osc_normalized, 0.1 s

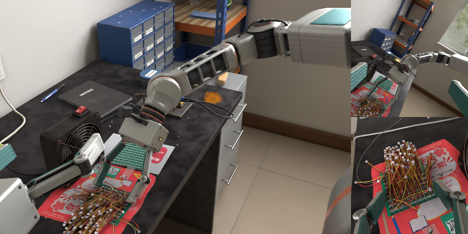R 622 48 20, 11 76 -65, 99 -13 1, 93. L 564 256 307, 20 -98 -7, -94 -21 28, 144. Camera 220 562 629, 36 -76 -54, -90 -43 1

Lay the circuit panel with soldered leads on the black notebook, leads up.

[-0.032, -0.009, 0.000, -0.006, 0.010, -0.094, -0.28, 0.000, 0.000, 0.000, 0.000, 0.000, 0.000, -1.00]
